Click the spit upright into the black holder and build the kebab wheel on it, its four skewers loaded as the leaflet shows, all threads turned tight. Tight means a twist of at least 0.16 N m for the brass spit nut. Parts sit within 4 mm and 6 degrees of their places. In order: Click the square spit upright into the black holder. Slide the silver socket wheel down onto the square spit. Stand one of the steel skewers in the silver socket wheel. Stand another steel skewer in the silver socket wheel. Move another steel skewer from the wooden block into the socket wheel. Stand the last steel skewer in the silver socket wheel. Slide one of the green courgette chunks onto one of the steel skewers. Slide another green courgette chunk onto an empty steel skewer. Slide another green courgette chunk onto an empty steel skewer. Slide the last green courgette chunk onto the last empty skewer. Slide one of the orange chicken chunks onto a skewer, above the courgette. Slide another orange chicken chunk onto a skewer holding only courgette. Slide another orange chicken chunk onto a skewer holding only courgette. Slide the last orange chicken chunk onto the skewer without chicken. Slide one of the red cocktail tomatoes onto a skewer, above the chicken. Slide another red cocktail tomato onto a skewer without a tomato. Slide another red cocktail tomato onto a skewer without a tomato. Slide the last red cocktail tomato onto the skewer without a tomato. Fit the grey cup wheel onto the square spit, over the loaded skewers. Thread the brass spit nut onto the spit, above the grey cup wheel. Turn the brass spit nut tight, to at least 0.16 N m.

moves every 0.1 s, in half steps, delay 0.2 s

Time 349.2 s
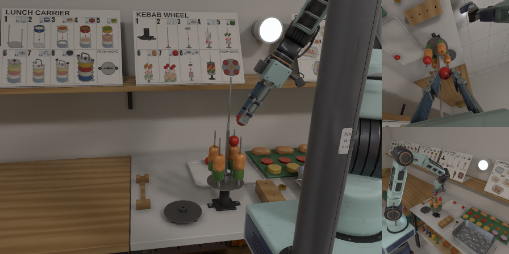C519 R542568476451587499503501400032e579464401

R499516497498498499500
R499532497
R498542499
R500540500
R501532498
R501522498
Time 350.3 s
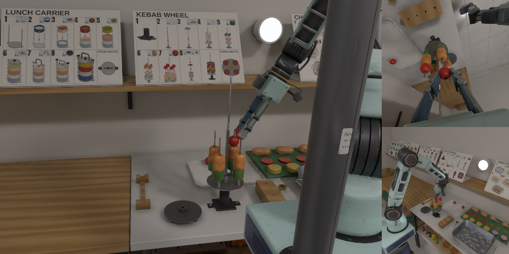C519 R541579475451587498504500400032e581467407

R502538501
R502548501
R500548500
R501538498
R501526498
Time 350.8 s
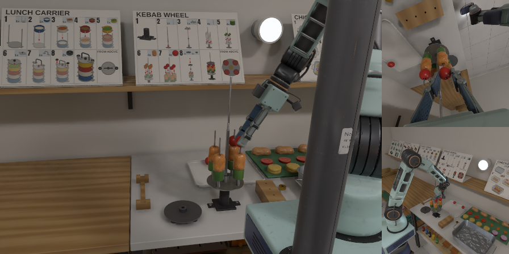C519 R542586476451587498504500400032e583469411

R500514500
R500504500
hold
hold
hold
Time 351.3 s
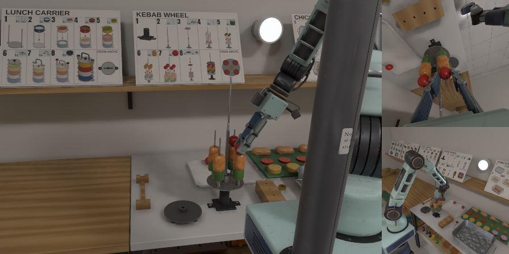C519 R542592476451587498504500400032e584471415

hold
R500502500500500500509
hold
hold
hold
hold
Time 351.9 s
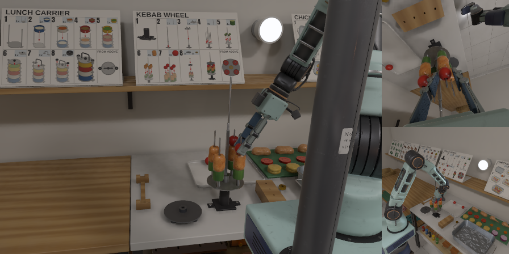C519 R542592476451587498504500400041e584471415

hold
R511480502
R525464506500502500500
R547464530500514500500
R564480560500526500500
R565504588500534500500
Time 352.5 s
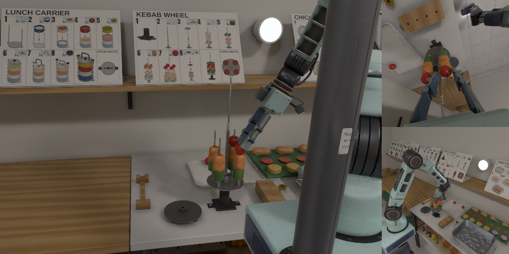C519 R545588477451587499502500400041e584470412

R552528601500536500500e515534555
R530542609501536503500
R512546612502536504500
R498548612502538504500
R488552613503540502500
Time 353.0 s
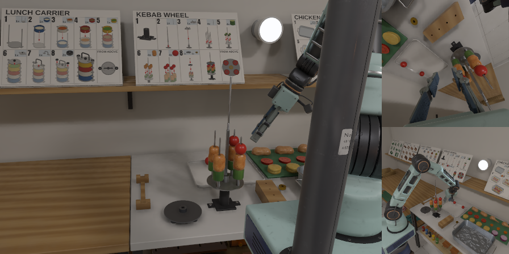C519 R558591499452587513474500403041e588476422

R485556609504540500500
R486558607504540500500
R488562608504540500500
R491564608503540499500
R495566606499540497500
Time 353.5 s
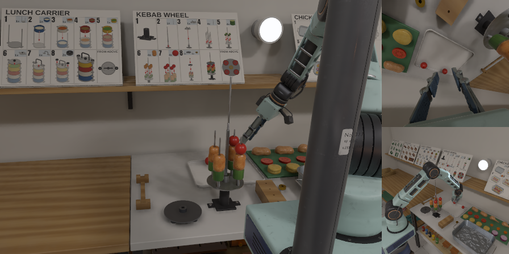C519 R556606532458585532439500421041e586491440

R497568602499538497500
R500568593499536497500
R503564578499534497500
R500548552502526497500
R498536529502518497500
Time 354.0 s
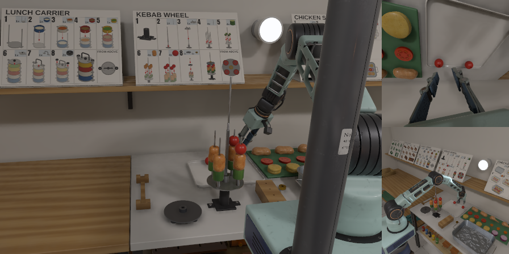C519 R556624559472586542416499445041e574513456

R498516511
R500506504
hold
hold
hold
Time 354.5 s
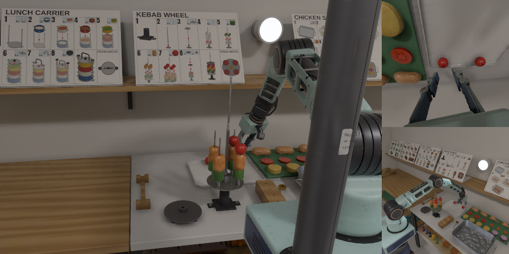C519 R556630565478587545411500455041e568523460

hold
R500516500
R500532500500502500500
R501544498
R500544500502500501500
R502536501
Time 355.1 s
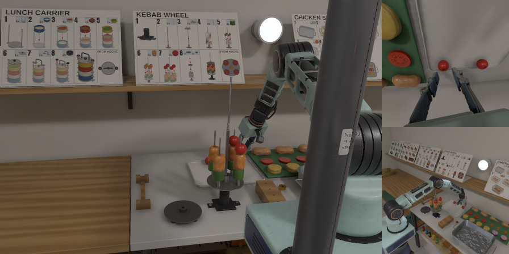C519 R556635565478587545410500455041e568526460

R502524501e498520506
R500512500
R498504499
hold
hold
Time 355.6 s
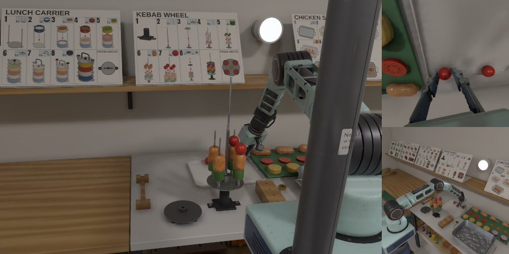C519 R556642565477586545411500455041e569531462

R502500501500500500489
hold
R500500500
hold
hold
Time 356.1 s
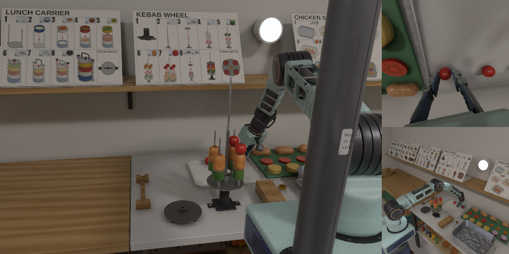C519 R556642565478586546411500455035e569532462

hold
R500478500500502500500
R500452496498504499500
R503420481496510500500
R506400461494516498500
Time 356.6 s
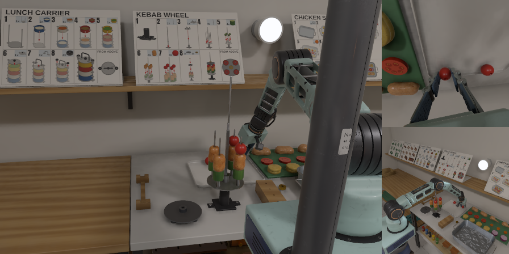C519 R556641565478586546410500456033e568530461

R506388449492518497500
R505388444490518496500
R504392441489518495500
R504392438489520495500
R501392434489520498500e453426432
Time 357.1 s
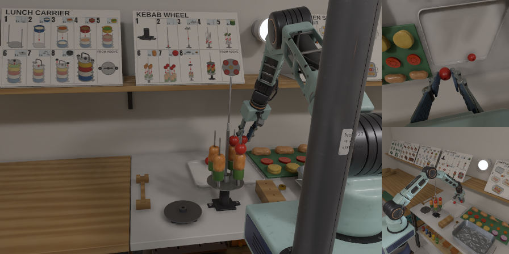C519 R557611553486589544405500470033e561505451

R500394436489520498500
R497394437489520498500
R496394436489522498500
R491394435489522498500
R487396435489524498500
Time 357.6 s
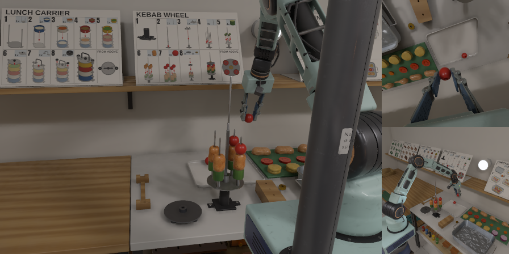C519 R557583535495592538401499488033e551485432

R482398434489526498500
R476398433491526499500
R469398433493528500500
R461402435493530500500
R451406436496532500500
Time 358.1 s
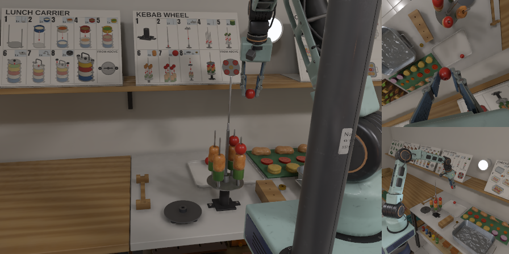C519 R553555517502595531401499511033e547473412

R442412435498534499500
R435420435498536499500
R426426434501538498500e482496458
R420442432505540496500
R415456425510542492500
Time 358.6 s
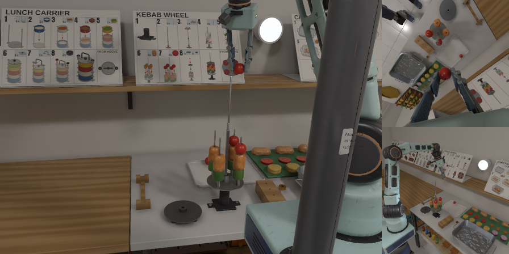C519 R538532499511595528409498542033e547466396

R434490418513540487500
R455526414514536485500
R482570427513526487500
R501600451509516489500
R508616469506510494500
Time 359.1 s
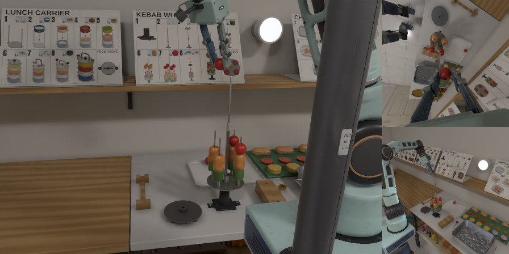C519 R522530479530590531429499570033e544465382

R507618481502508497500
R506612487501506498500
R502596494501504498500
R500572496500502500500
R498544499e474512500
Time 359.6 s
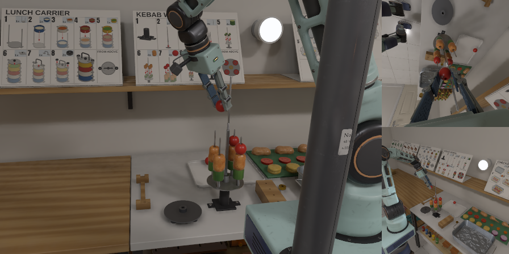C519 R523560472537587532436500576033e538467379

R500518500
hold
R500500500
hold
hold
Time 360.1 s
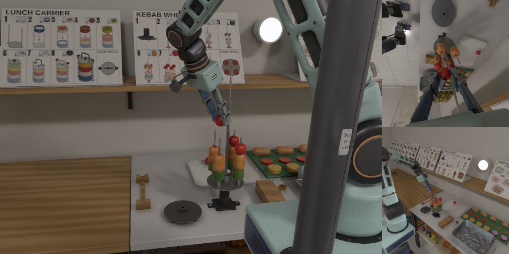C519 R523569472538587532436500577033e532470379

R501516498
R501532498
R498540499
R498540499
R500534500
R500524500
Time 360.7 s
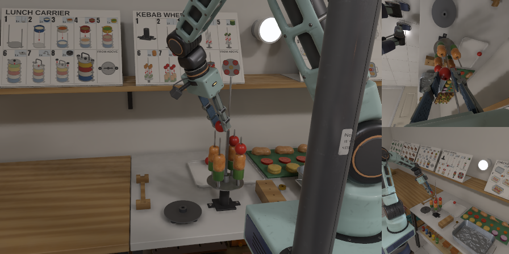C519 R523573472538587532436500577033e529472380

R498512499
hold
hold
hold
R500518500
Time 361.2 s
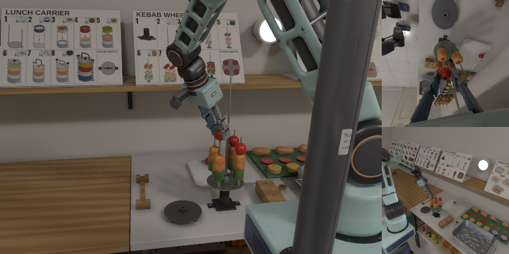C519 R523580471538587532436500577033e526474381

R502538501
R501550503
R501548503
R499538502
R500526500
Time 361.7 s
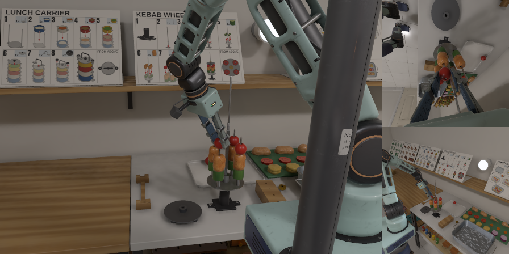C519 R523588472538587532436500577033e522476382

R498514499
hold
hold
hold
hold
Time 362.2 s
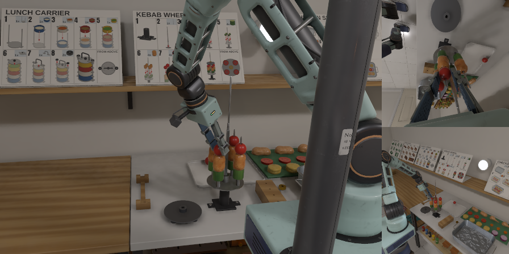C519 R523593472538587532436499577033e518479384

hold
R500502500500500500508
hold
hold
hold
hold
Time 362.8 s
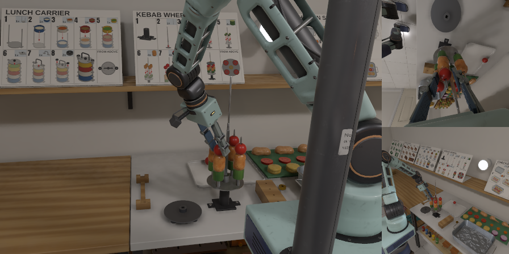C519 R523593472538587532436499577041e518479384

hold
hold
R493480493
R481460488
R462438493498498503500
R445428508493494507500
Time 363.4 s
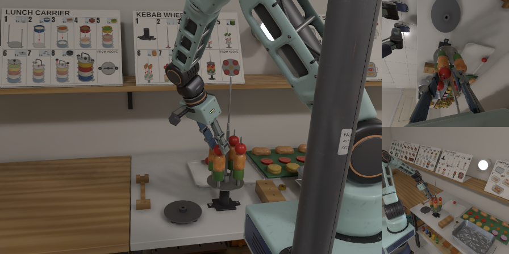C519 R522590471537587532436499577041e519478383

R443452549492492509500
R446490589492492509500
R462526608494492506500
R480544613499490502500
R497554609504488498500
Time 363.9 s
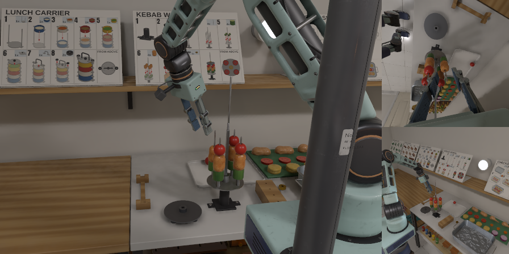C519 R508579483530591529432499573041e521478388

R505562608508486495500
R512566607509484496500
R520568607509484496500
R523570605510482495500
R524572600510482495500
